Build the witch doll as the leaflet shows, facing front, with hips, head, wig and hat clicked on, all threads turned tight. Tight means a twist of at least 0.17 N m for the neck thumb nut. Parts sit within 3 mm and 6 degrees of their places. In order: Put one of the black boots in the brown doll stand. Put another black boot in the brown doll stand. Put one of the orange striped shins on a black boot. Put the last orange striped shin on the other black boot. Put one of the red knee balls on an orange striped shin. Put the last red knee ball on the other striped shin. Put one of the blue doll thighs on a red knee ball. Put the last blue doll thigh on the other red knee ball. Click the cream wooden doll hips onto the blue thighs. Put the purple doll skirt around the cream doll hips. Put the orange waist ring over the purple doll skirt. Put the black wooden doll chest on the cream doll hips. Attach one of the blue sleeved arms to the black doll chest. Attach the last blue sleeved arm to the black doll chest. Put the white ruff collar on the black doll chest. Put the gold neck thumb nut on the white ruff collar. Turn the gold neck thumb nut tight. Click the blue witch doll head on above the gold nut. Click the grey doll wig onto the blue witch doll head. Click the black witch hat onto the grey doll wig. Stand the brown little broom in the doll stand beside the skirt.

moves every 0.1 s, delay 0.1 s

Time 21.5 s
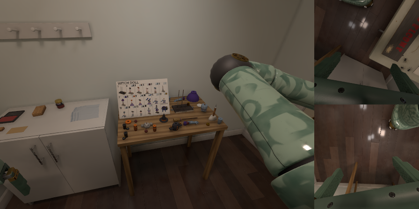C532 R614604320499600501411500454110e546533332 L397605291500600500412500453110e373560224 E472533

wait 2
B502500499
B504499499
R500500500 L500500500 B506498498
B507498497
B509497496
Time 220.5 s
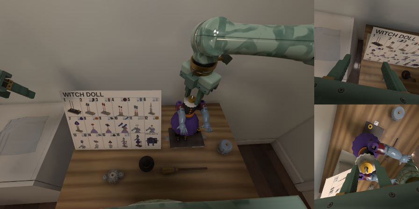C552 R531596327500600500571500429035e599537301 L395581320502594534600500496068e362545238 E497552

R500500500500442500500
R500500499500446501500
R500500499500465500500
R500500499500486500465
hold
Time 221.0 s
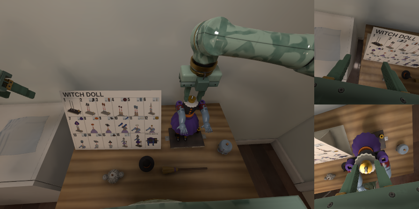C552 R530596327500600500600500505032e599544301 L395581320502594534600500496068e362545238 E497552

hold
hold
R501500500500505500500
R501501500500524500500
R500502500500544500500
R500502500500554500500
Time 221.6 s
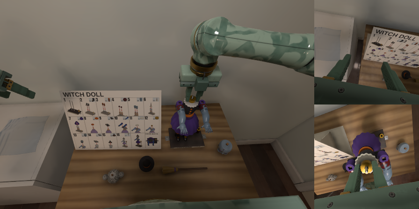C552 R530596327500600500600500492024e599543301 L395582320502594534600500496068e362545238 E497552

R501502500500556499500
R501502500500557499500
R501502500500558500500
R501502500500558500500
R501502500500558499500
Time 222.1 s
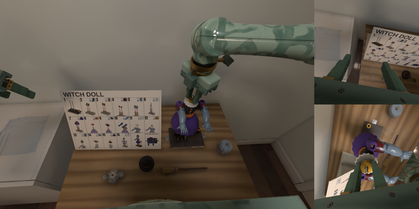C552 R530597328499600500547500411023e599535301 L395582320502594534600500496068e362545239 E497552

R501502500500557499500
R501502500500557499500
R501502500500557500500
R501502500500557500500
R501501500500557500500
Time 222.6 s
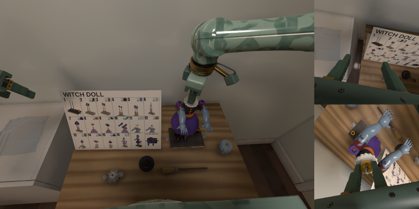C552 R530597328500600501448500415023e597528301 L395582320502594534600500496068e362545239 E497552

R500501500499557500500
R500501500499557500500
R500501499500557500500
R500501499500557500500
R500501499500558500500
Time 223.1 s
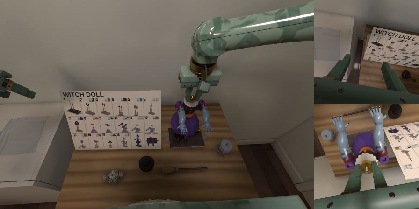C552 R530597328500600500400500491023e594519301 L395581320502594534600500496068e362545239 E497552

R500501500499557500500
R499501500499556500500
R499501500500557500500
R499501499500554500500
R499501500500535501500
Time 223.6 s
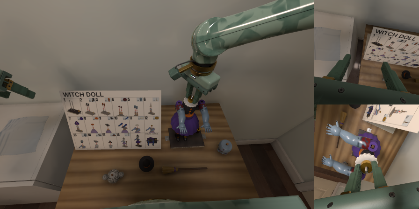C552 R531597328501600500441501581023e589510300 L395581320502594534600500496068e362545239 E497552

hold
hold
hold
R499500500501499500511
R499499500
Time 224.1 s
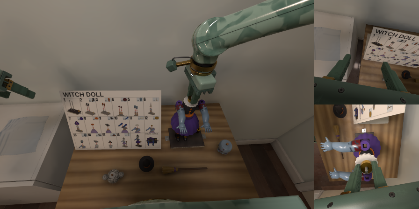C552 R531597328500600499479501598023e587507299 L395581320502594534600500496068e362545239 E497552

hold
R500498499500496500500
R501498499500476500500
R500499499500455500500
R500500500500444500500
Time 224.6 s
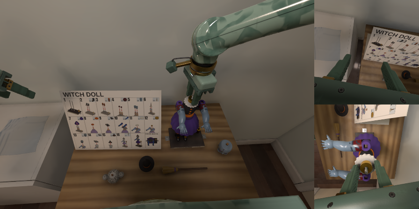C552 R531597327501600500465500594034e588508299 L395581320502594534600500496068e362545238 E497552

R501500500500441500500
R501500500500441500500
R500500499500440500500
R500500499500441500500
R501500500500441500500
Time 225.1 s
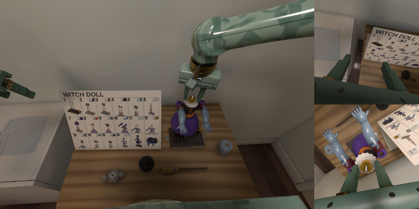C552 R530596327500600500401500516034e594518301 L395581320502594534600500496068e362545238 E497552

R501500500500441500500
R500500500500441500500
R500500499500441500500
R500500499500441500500
R500500499500441500500
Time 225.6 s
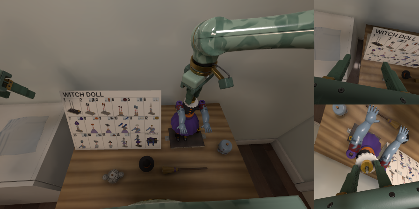C552 R530596328500600500438500421034e597527301 L395581320502594534600500496068e362545238 E497552

R500500500500441500500
R501500500500441500500
R501500499500441500500
R500500499500441500500
R500500499500441500500
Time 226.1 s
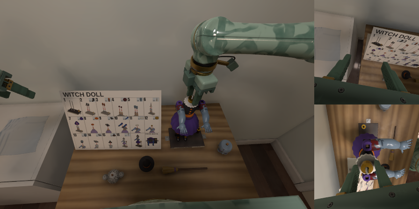C552 R531596328500600500539500408034e599536301 L395581320502594534600500496068e362545238 E497552

R500500499500441501500
R500500499500440501500
R500500499500440500500
R500500500500444500500
R500500500500465500500
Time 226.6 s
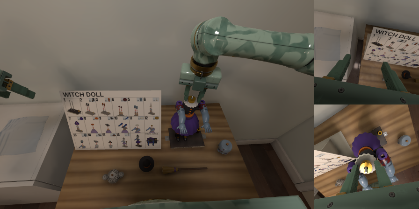C552 R530596327500600500600500491034e599544301 L395581320502594534600500496068e362545238 E497552

R500500500500486500466
hold
hold
hold
R501500500500505500500
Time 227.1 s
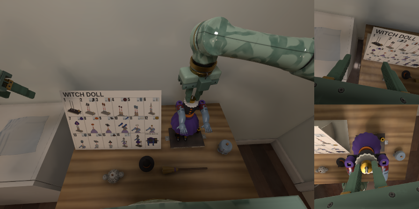C552 R530596328500600499597500523023e598546301 L395581320502594534600500496068e362545238 E497552

R501501500501524500500
R501503500501545500500
R501503500500556500500
R501503500500558500500
R501503500500558499500
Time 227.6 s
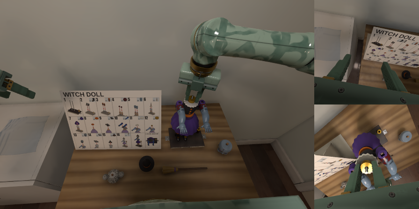C552 R530597328499600500592501460023e599542302 L395582320502594534600500496068e362545239 E497552

R501503500500559499500
R501502500500559500500
R501502500500558500500
R501502500499558500500
R501502500499559500500
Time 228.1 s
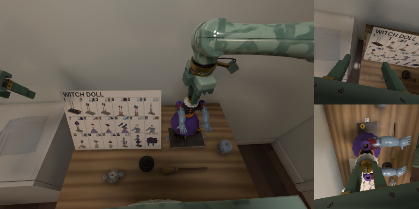C552 R530597328499600501521501402023e599534301 L395582320502594534600500496068e362545239 E497552

R501502500499559499500
R501502500499558499500
R501502500500558500500
R501502500500559500500
R500502500500559500500
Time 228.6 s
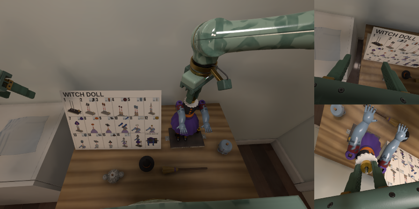C552 R530597328500600500426500433023e597526301 L395582320502594534600500496068e362545239 E497552

R500502500500559500500
R500502500499559500500
R500502500499559500500
R500501500500558500500e490480498
R500501500500558500500
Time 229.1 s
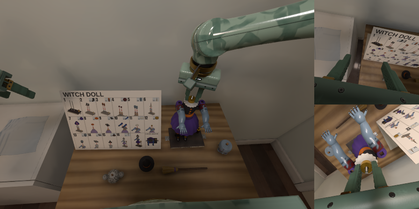C552 R530597328500600500405500531023e594518301 L395581320502594534600500496068e362545239 E497552

R500501500500559500500
R499501500500555500500
R499501500500535500500
R499501500500513500500
hold
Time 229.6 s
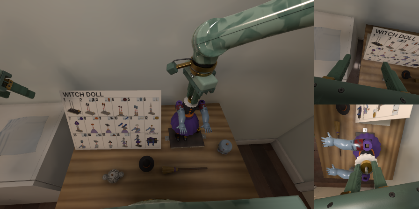C552 R531597327500600500469500595023e589509299 L395581320502594534600500496068e362545239 E497552

R499501500500500500500
R499501500500500500511
R499500500
hold
R500498500
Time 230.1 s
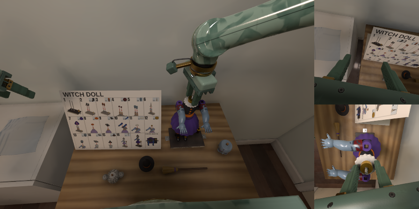C552 R530597327500600500470500595034e588508299 L395581320502594534600500496068e362545238 E497552

R501498500500496500500
R501498500500476500500
R500500499500454500500
R500500500500443500500
R501500500500441500500
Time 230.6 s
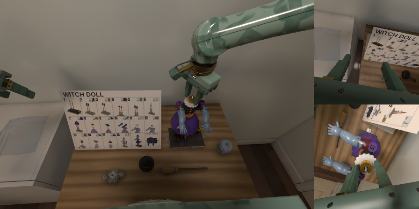C552 R530597327500600500432500574034e591511300 L395581320502594534600500496068e362545238 E497552

R501500499500441500500
R500500499500441500500
R500500499500441500500
R500500500500441500500
R500500499500441500500
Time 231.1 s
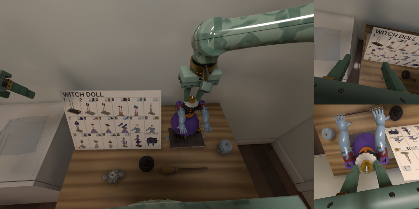C552 R531597327500600500403500476034e595521301 L395581320502594534600500496068e362545238 E497552

R501500500500441500500
R501500499500441500500
R500500499500441500500
R500500499500441500500
R500500500500441500500
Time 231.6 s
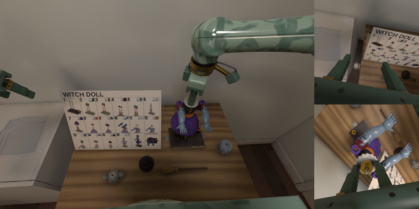C552 R530596327500600500474500403034e598530301 L395581320502594534600500496068e362545238 E497552

R500500500500441500500
R500500499500441501500
R500500499500440501500
R500500499500441500500
R500500500500441500500
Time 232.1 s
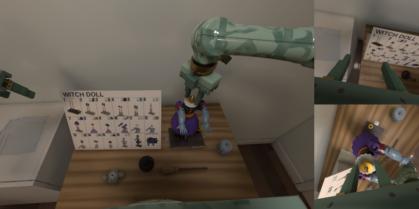C552 R530597327499600500565500424034e599539301 L395581320502594534600500496068e362545238 E497552

R500500500500441500500
R501500499500441500500
R501500499500445501500
R500500499500465501500
R500500500500486500466
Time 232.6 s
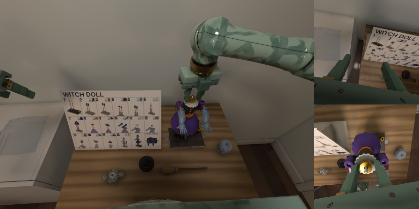C552 R531596327500600499597501525034e599546301 L395581320502594534600500496068e362545238 E497552

hold
hold
R501500500
R501500500501505500500
R501501500501524500500
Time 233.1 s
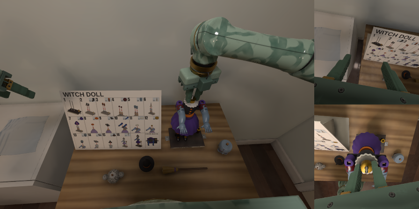C552 R530597327500600499595500530023e599547301 L395581320502594534600500496068e362545238 E497552

R501503500500546500500
R501503500500557499500
R501503500500559499500
R501503500500560499500
R501503500500560499500
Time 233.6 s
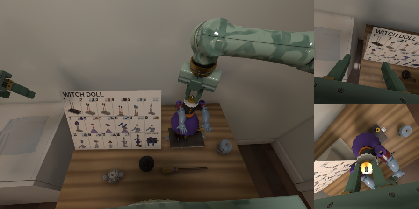C552 R530597328499600500586501448023e599542302 L395581320502594534600500496068e362545239 E497552

R501503500500560499500
R501502500500560500500
R501502500500560500500
R501502500499560500500
R501502500499561500500
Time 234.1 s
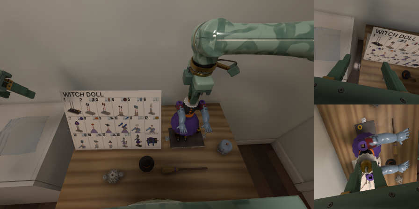C552 R530597328499600501496501400023e599534301 L395581320502594534600500496068e362545239 E497552

R501502500499561500500
R501502500499560500500
R501502500499559500500
R501502500499560499500
R501502500499560499500
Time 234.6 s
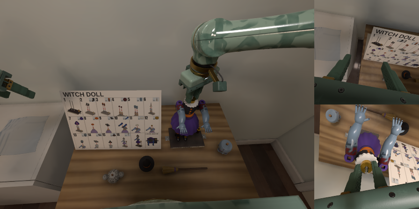C552 R530597328500600501415500447023e597525301 L395581320502594534600500496068e362545239 E497552

R500502500500560500500
R500502500500560500500
R500501500500560500500
R500501500500561500500
R499501500500560500500
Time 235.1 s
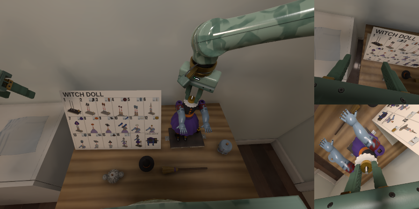C552 R531597328500600500419500558023e593516301 L395581320502594534600500496068e362545239 E497552

R499501500500555500500
R499501500500536500500
hold
hold
R499501500500500500500
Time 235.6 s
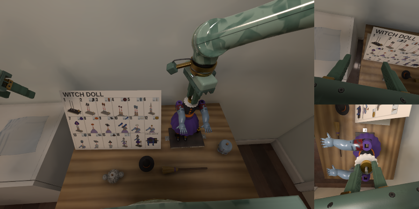C552 R531597327500600500470500595023e589510300 L395581320502594534600500496068e362545239 E497552

hold
R499501500500500500511
R499500500
hold
R500498500
R500497500500496500500
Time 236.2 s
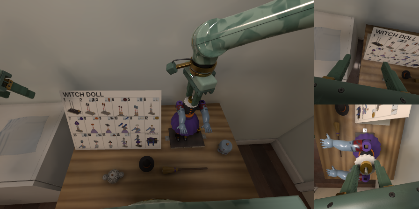C552 R531597327500600500470500595034e589510299 L395581320502594534600500496068e362545238 E497552

R500498500500476500500
R500500499500454500500
R501501499500443500500
R501500500500441500500
R501500500500441500500
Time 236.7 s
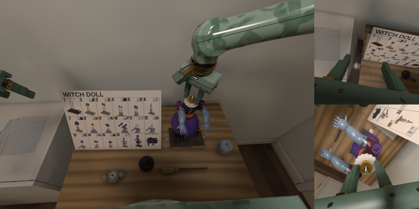C552 R530597327500600500418500558034e592514300 L395581320502594534600500496068e362545238 E497552

R500500499500441500500
R500500499500441500500
R500500500500441500500
R501500500500441500500
R501500499500441500500
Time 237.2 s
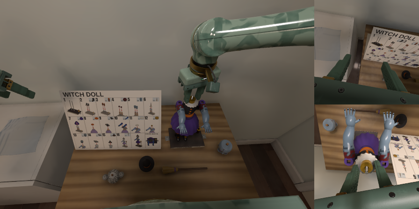C552 R530597328500600500410500456034e596524301 L395581320502594534600500496068e362545238 E497552

R500500499500441500500
R500500499500441500500
R500500500500441500500
R500500500500441500500
R500500500500441500500
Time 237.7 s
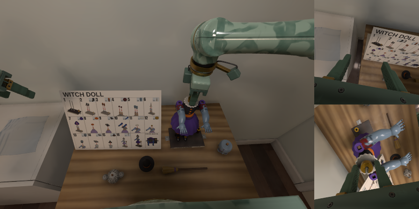C552 R530597327500600500496500400034e598533301 L395581320502594534600500496068e362545238 E497552

R500500499500441500500
R500500499500441500500
R501500499500441501500
R501500499500441501500
R500500499500441500500
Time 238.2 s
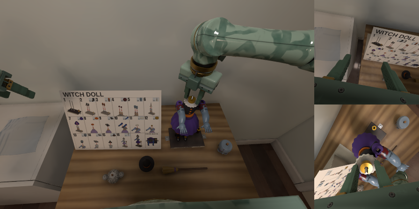C552 R531597327499600500585500448034e599541301 L395581320502594534600500496068e362545238 E497552

R500500499500440500500
R500500500500444500500
R500500500500464500500
R500500500500487500466
hold
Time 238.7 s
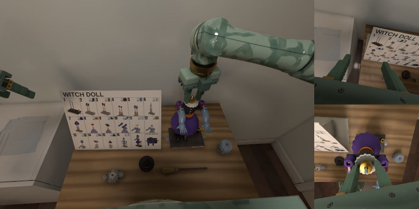C552 R530597327500600500595500530034e598548301 L395581320502594534600500496068e362545238 E497552

hold
hold
hold
hold
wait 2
R501501500501520500500
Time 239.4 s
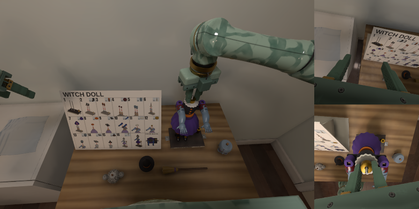C552 R530597327500600499595500530023e598548301 L395581320502594534600500496068e362545238 E497552

R501502500501540500500
R501502500500549500500
R501502500500550500500
R501502500500551499500
R501502500500551499500
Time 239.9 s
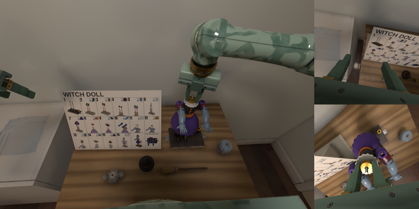C552 R530597328499600500592501460023e599543301 L395581320502594534600500496068e362545239 E497552

R501502500500551499500
R501502500500551500500
R501502500500551500500
R501502500500551499500
R501502500500550499500
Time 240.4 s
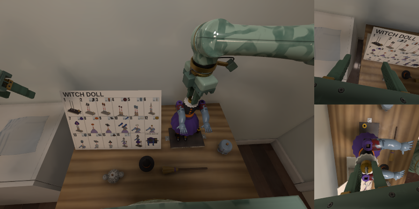C552 R530597328499600501524501403023e599536302 L395581320502594534600500496068e362545239 E497552

R501502500499551500500
R501502500500550500500
R501502500500550500500
R501502500499551500500
R501502500499551500500
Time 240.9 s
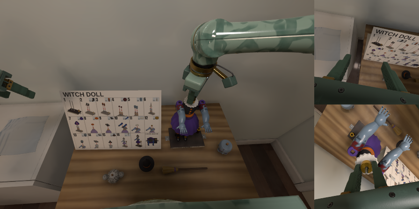C552 R530597328500600501439500421023e598529301 L395581320502594534600500496068e362545239 E497552

R501501500500551500500
R501501500500551500500
R500501500499550500500
R500501500499550500500
R500501500500551500500
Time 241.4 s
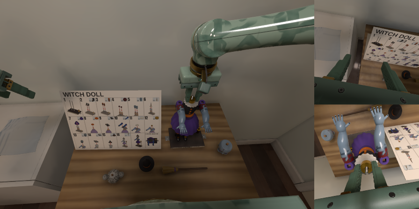C552 R530597328500600500400500499023e596522301 L395581320502594534600500496068e362545239 E497552

R500501500500550500500
R500501500500550500500
R500501500500550500500
R500501500500550500500
R499501500500547500500
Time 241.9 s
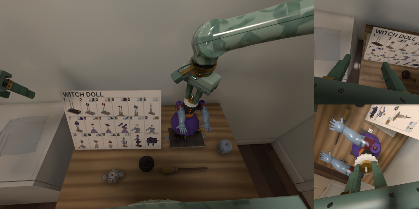C552 R531597328500600500438500578023e592515300 L395581320502594534600500496068e362545239 E497552

R499501500500530500500
hold
R499501500500502500500
hold
hold
